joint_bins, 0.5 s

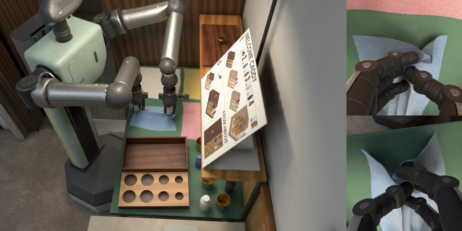R joints 100 -10 -105 113 -70 3 100, 300 104 870, -1 1 -100, -37 93 1, 1, tips 0 2 141, 23 -1 141, 0 21 146, -23 2 145. L joints 110 32 -124 118 -63 5 -76, 452 165 869, -1 1 -100, 38 -92 -1, 0, tips 0 9 141, 23 8 139, 0 -5 149, -23 1 142. Torso joints 706. Base. Camera 908 -696 2065, -28 55 -78, 89 45 0

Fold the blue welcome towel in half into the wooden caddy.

152 130 135 136 135 148 136 0 128 128 128 128 128 128 128 128 128 128 128 128 142 132 135 134 119 142 130 0 128 128 128 128 129 128 128 128 128 128 128 128 127 128 128 128
